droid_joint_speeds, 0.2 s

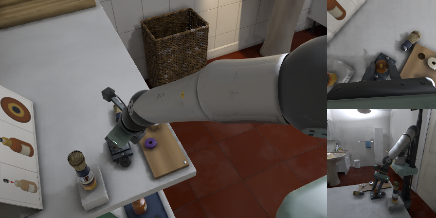R joints -84 47 -43 103 -105 -17 -45, 461 487 51, 46 33 -82, 59 -81 0, 34. Torso joints 506. Camera -20 505 636, 65 -22 -73, -39 -92 -6

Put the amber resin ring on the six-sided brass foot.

[0.05, 0.03, 0.06, -0.02, 0.07, 0.04, -0.07, 1.00, 0.000]
